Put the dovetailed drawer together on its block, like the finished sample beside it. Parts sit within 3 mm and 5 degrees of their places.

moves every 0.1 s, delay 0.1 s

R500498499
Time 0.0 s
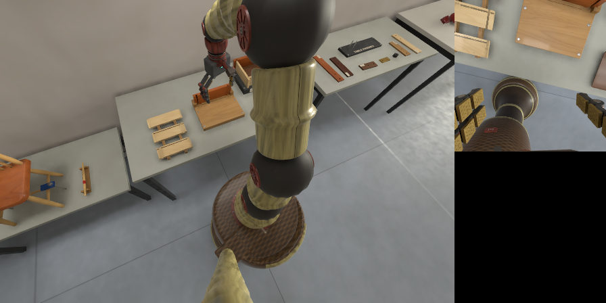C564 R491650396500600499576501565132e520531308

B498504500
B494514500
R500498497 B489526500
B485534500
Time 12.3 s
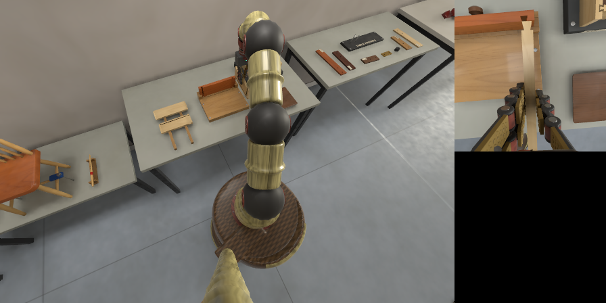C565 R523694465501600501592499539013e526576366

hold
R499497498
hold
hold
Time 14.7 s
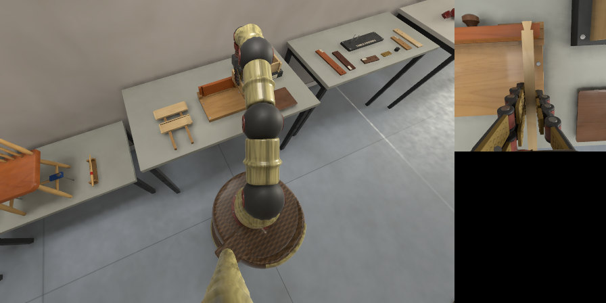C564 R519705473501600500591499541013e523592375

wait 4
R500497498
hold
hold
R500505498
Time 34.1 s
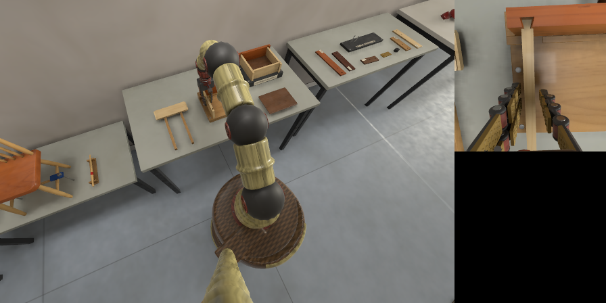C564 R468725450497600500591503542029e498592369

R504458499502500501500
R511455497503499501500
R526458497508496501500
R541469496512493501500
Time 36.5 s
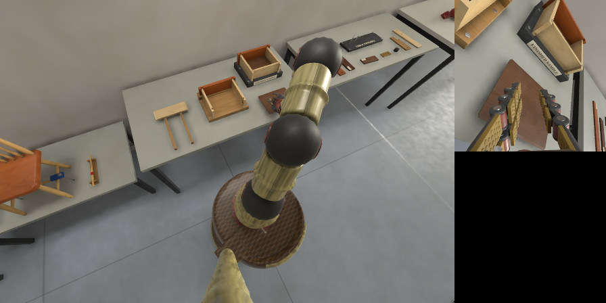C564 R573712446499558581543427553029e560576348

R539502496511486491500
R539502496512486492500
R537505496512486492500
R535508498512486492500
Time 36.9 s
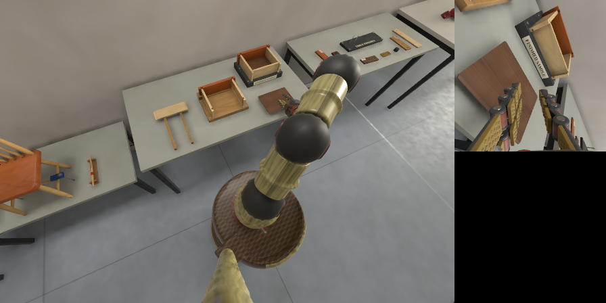C564 R591714445485544588520414547029e576587347

R531512499512486492500
R528517499512487493500
R523520499512487494500
R519521500512488495500
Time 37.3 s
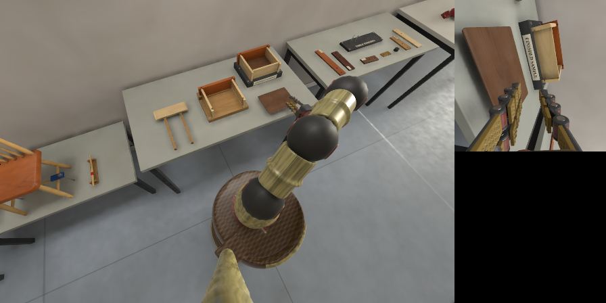C564 R604719445471531590502406533029e591603346

R514518500510490496500
R509513499507494497500
R504505499503497498500
hold
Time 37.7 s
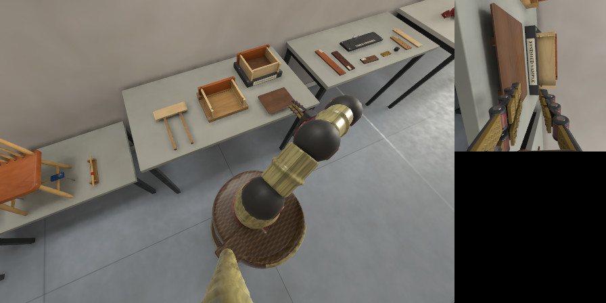C564 R609728445459521589492402520029e599622346

hold
hold
R491504497500501500500
R482510494501502500500
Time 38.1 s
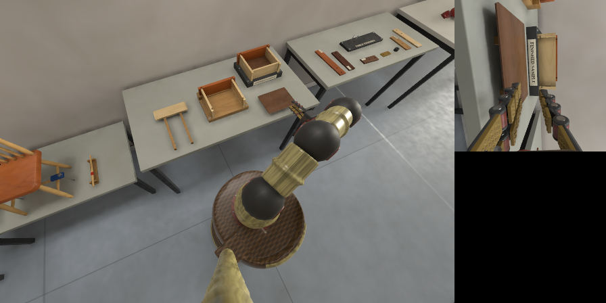C564 R610728445459521589491402519029e600623346

R475516492
R476517494
R482520498500501500500e495517508
R489520504
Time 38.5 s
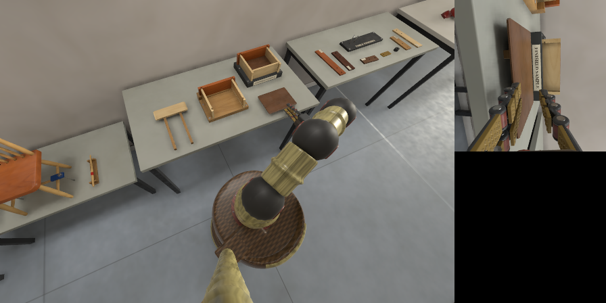C564 R602734443460520589492402519029e597625347

R493513509
R493505513
R492499514
R492498514
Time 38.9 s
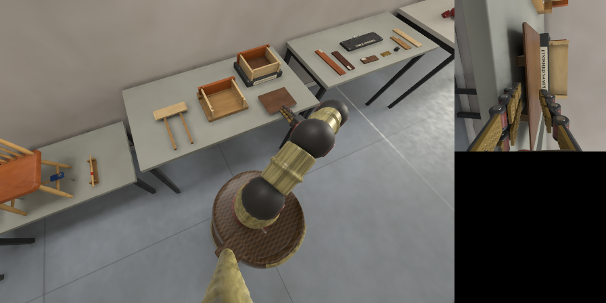C564 R598741446461520590492402519029e594631351

R494497514
R495497513
R497493507504500502500
R499488500507500503500
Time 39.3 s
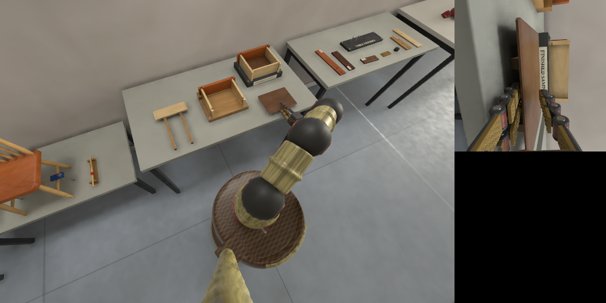C564 R595741452461521590492402519029e592632354

R500485497509500504500
R501484497509500504500
R500488497507500503500
R500490497506500502500
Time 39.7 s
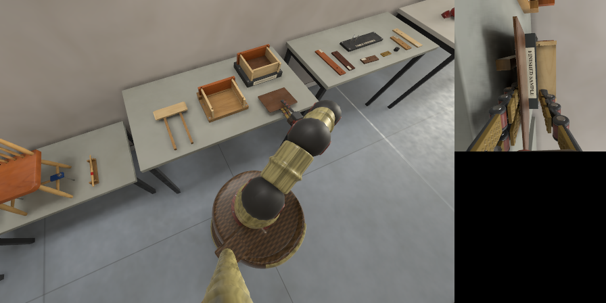C564 R595736453460509591497400508029e592635353

hold
R500496498
hold
R500498499500500500471
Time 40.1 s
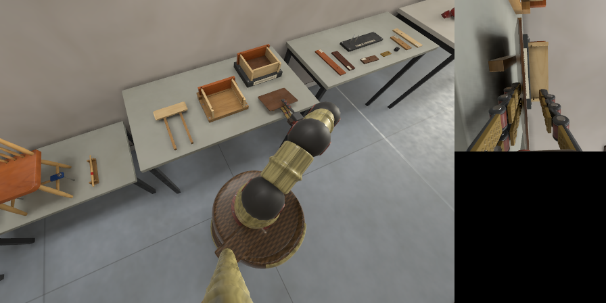C564 R595734453460503591499400503029e592637353

R500498499
hold
hold
hold
hold
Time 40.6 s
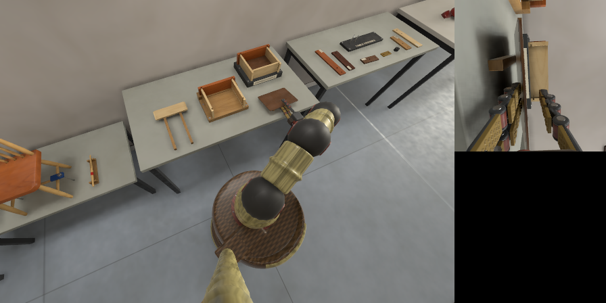C564 R595734453460504591498400503027e592636353

hold
hold
hold
hold
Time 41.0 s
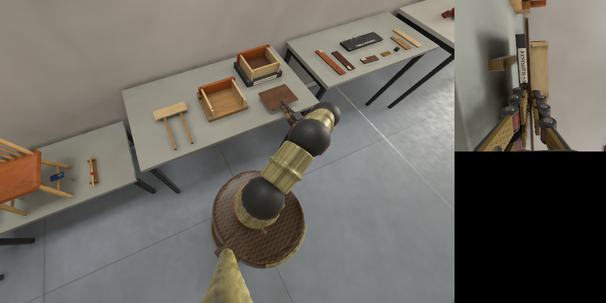C564 R595734453460504591498400503005e592636353

hold
hold
R494496488501500501500
R487495476502500501500
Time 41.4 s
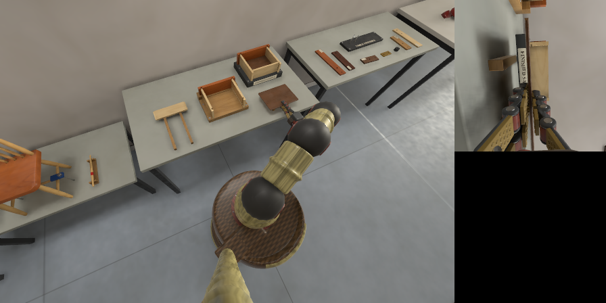C564 R595734453460504591498400504004e592636353

R480493462
R475492455503499501500
R470492452
R467494453503498501500
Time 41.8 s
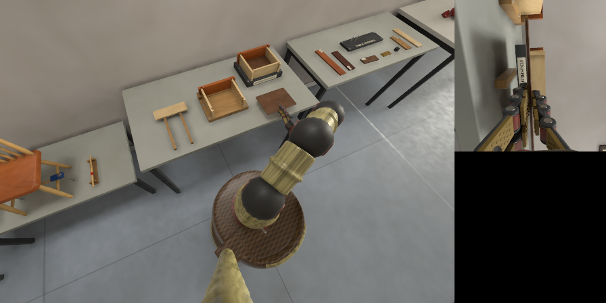C564 R588732439460502592499400502004e592631349

R463494457503499501500
R458495462
R452496468
R448498473
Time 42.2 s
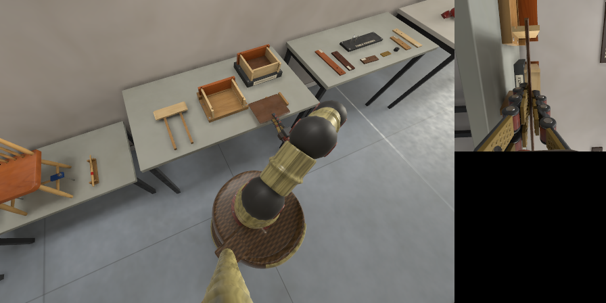C564 R576730424460500592500400500004e590626346

R447499476
R448499477
R450498477
R453499478
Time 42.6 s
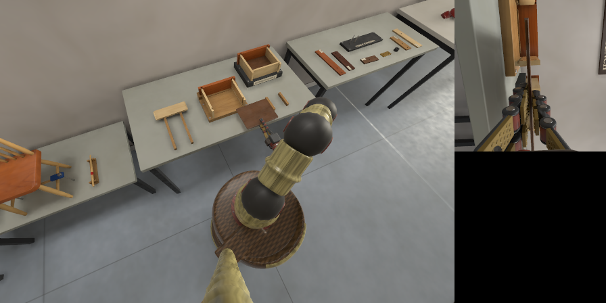C564 R553730412460500592500400499004e580625349

R463498483
R475498489e485507511
R487498494e494505508
hold
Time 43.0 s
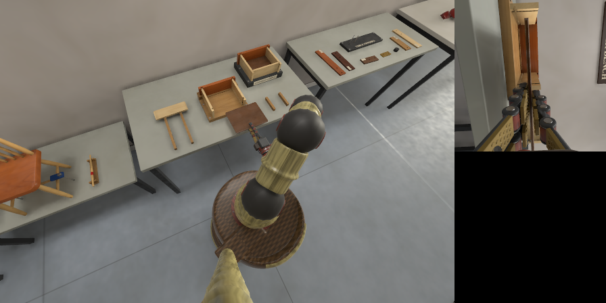C564 R537731405459499591500400499004e572627353

R500499498501499500500
hold
hold
R492502496
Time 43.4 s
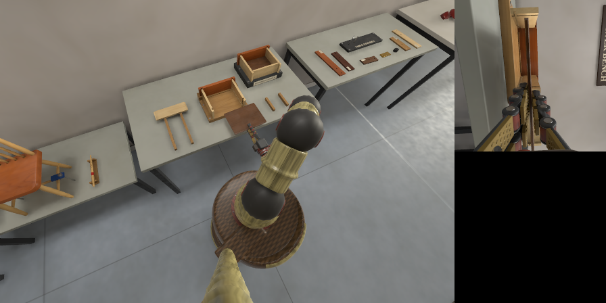C564 R536732404459499591500400499004e571629353

R484506493
R477510490
R475511490
R474512490500501500500
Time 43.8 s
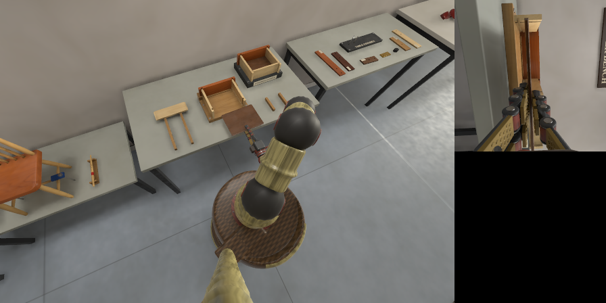C564 R532734403459499591500400499004e566632355

R476510493
R481506499
R488502505
R495499505500499500500
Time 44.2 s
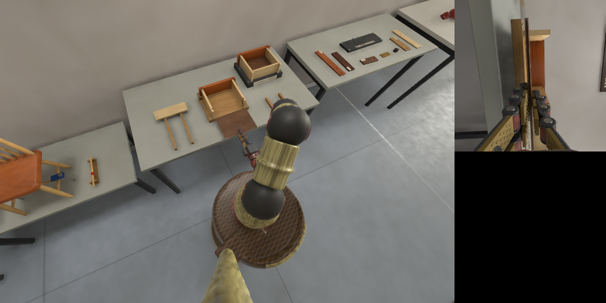C564 R522739400460499591500400499004e556638358

hold
hold
hold
R499498501
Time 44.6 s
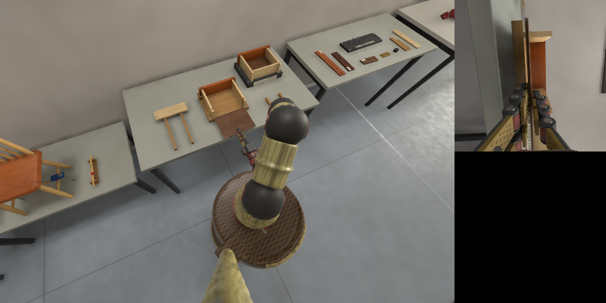C564 R520740402459499591500400499004e555637359

R499498502
R498498503
R498498502
R498498502
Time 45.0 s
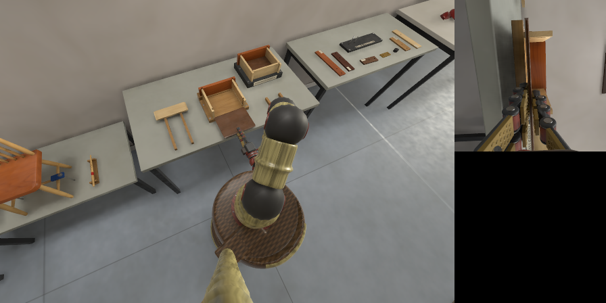C564 R520740403459499591500400499004e554637359

R499498502
hold
R500497500
hold
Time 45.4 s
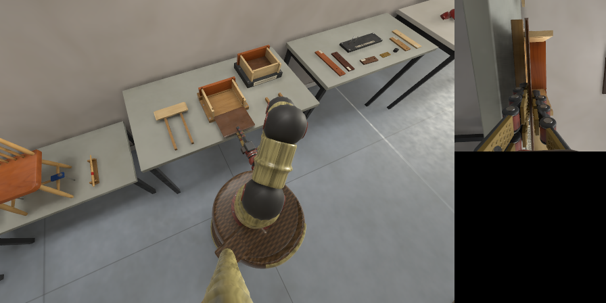C564 R519740404459499591500400499004e553637360

hold
R496498506
R493498514
R491498520
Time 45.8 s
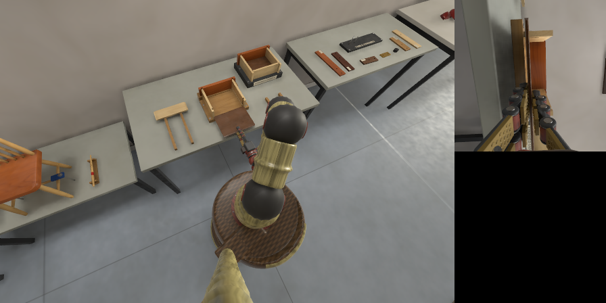C564 R519739404459499591500400499004e552637360

R490498521
R489498522
R490498522
R490498522
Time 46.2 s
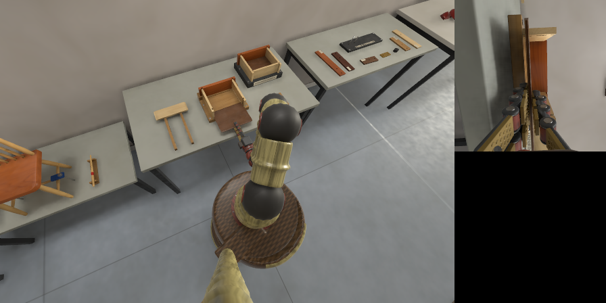C564 R515739414459499591500400499004e545636363

R490498521
R491498519
R493498514
R496498507
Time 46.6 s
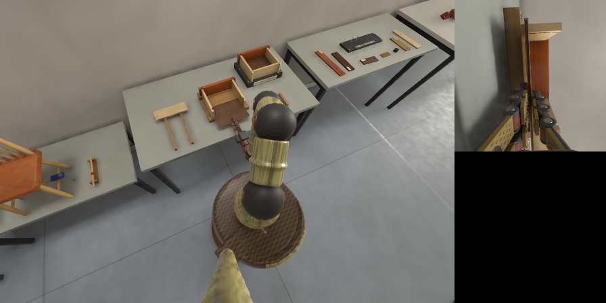C564 R511740423459499591500400499004e539635365

hold
hold
hold
R501498499500500500511
hold
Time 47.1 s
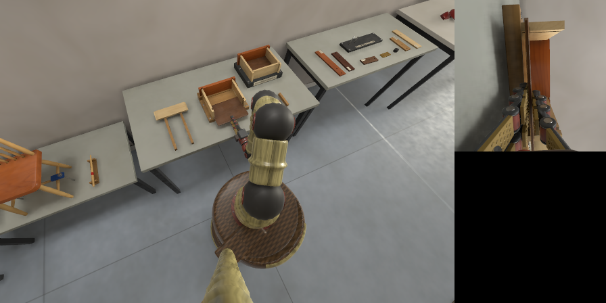C564 R509740425459499591500400499004e538635366

hold
hold
hold
hold
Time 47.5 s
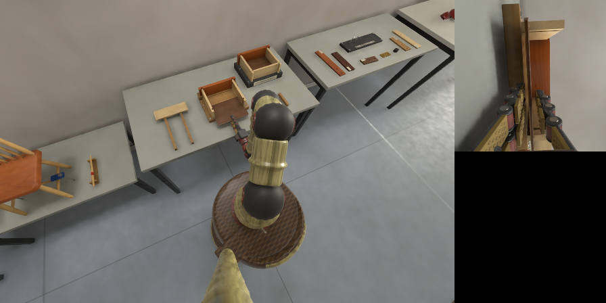C564 R510740425459499591500400499017e538635366

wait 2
R501498494
R503498489
R506498484
R508498482
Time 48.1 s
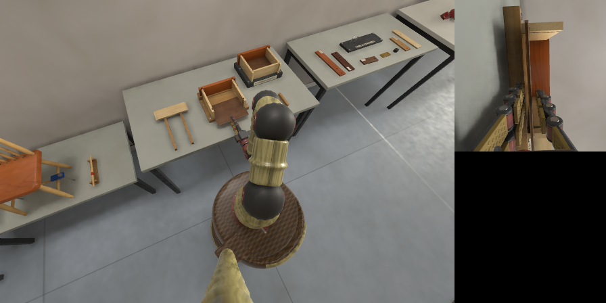C564 R511739423459499591500400499017e539635365

R508499482
R506498485500500500500
R503494490496500498500
R501491495492500496500
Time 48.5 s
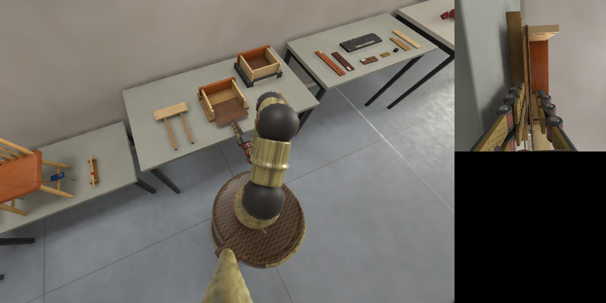C564 R513739417459500591500400500017e543635364

R500488499490500495500
R498490501490500495500
R497492505493500497500
R495496509
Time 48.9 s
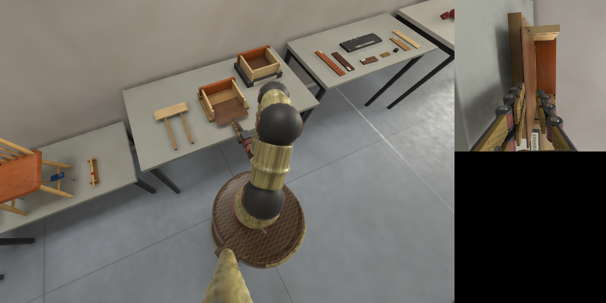C564 R513736417460515590493401514017e543622363

R493498515
R491498519
R490498522
R489499523
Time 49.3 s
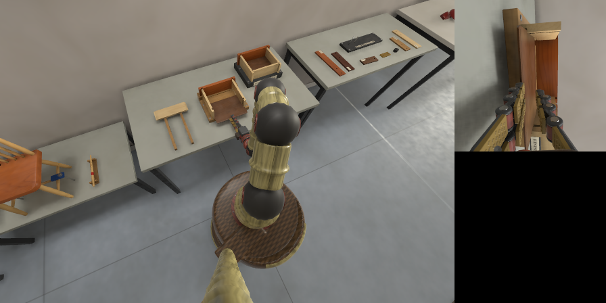C564 R510736424460516590493401515017e539619364

R489498525
R489498525
R489498524
R490498521
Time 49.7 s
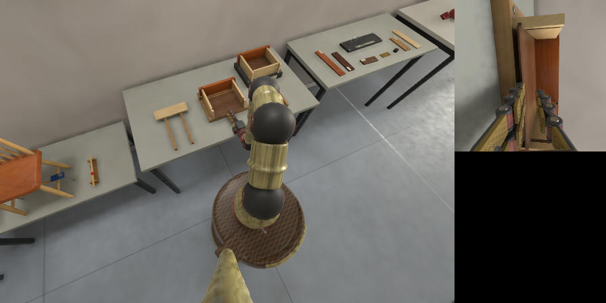C564 R506736434460516590493401515017e534619366

R493498515
R495498509
R497498506
R497498505
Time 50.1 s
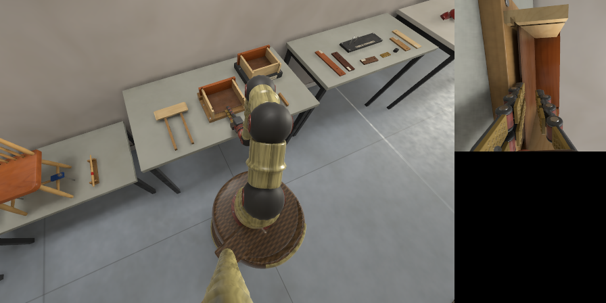C564 R503735440460516590493401515017e531619367

hold
hold
hold
R503495492501500500506
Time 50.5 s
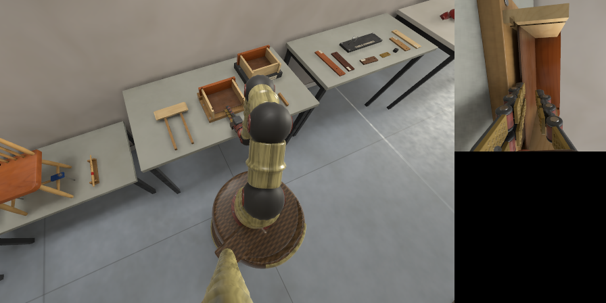C564 R502736441460517590493401515017e530619368

R507490482501500500512
R508481473500500500500
R504469473500500500500
R496457480499500500500
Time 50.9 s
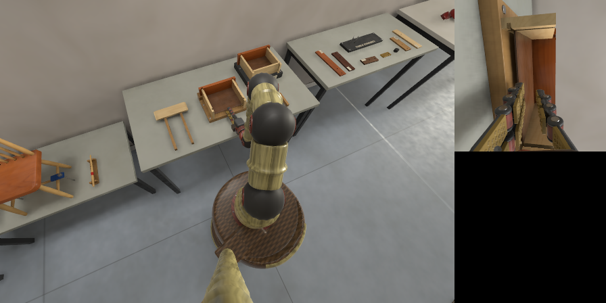C564 R505731433460517590493401515020e532615365

R487450489499500499500
R479447496499499499500
R473452496498499499500
R463463497498500499500
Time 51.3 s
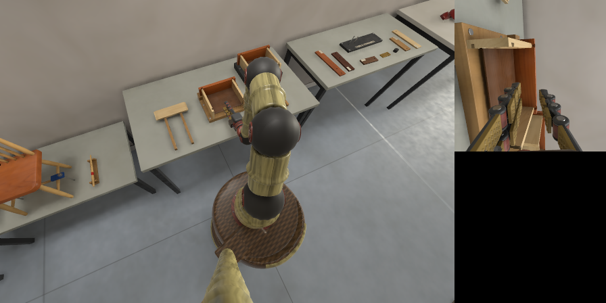C564 R499712430460520590491402518029e528596359

R454477497498500499500
R447493498498500500500
R446503499499500500500
R446509499499500499500
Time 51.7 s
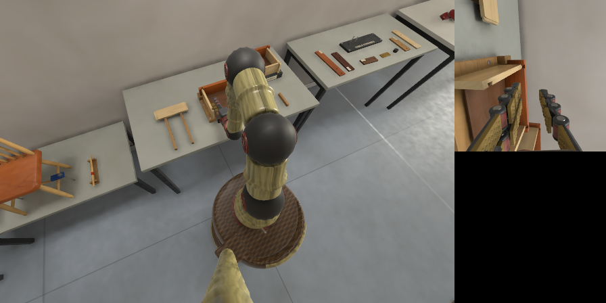C564 R480705429461523589491403521029e513584352

R447510499498500499500
R447510498
R447510498498499500500
R447512498498499499500
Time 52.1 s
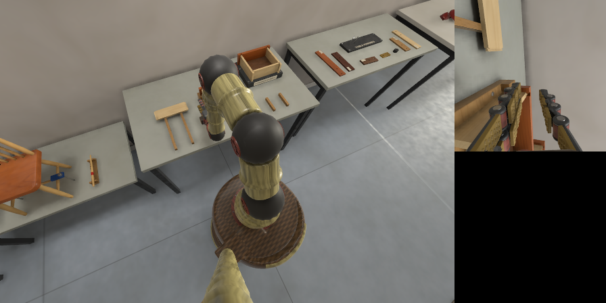C564 R461709429461525589490403523029e496588349

R447512499498500499500
R449517500498500499500
R452522501
R459528502498500499500
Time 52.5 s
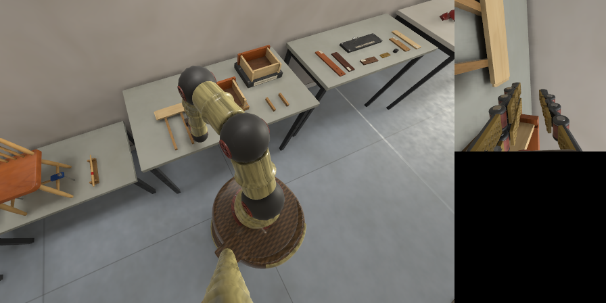C564 R437717429462528588488404526029e481594346

R466531503
R477526503498499500500
R487519502498499500500
R496508501
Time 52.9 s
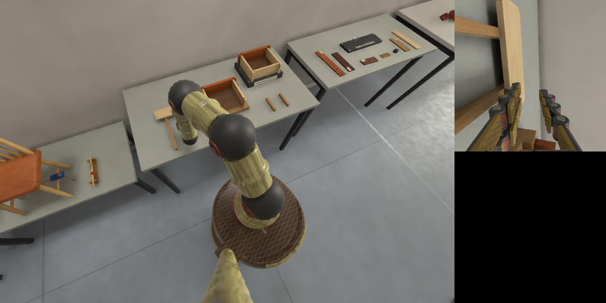C564 R425728430462530587488405527029e471606345

Re493505506
hold
R501499500
R499500500
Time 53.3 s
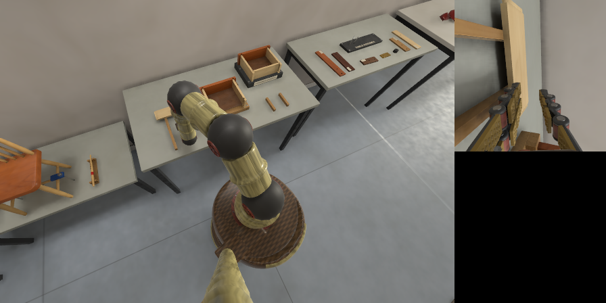C564 R423730430461531587487405528029e469607346

R492504498
R485510497
R481516496
R482519498
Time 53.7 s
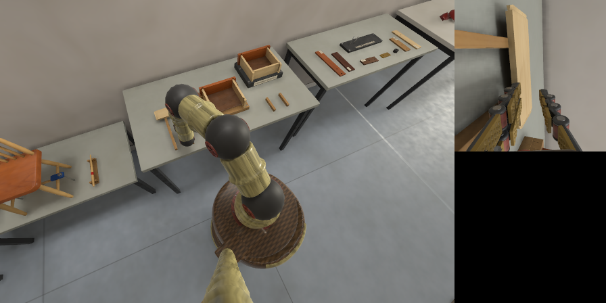C564 R418734429461531587488405528029e467610346

R487519502
R492515508
R495507513
R496501515
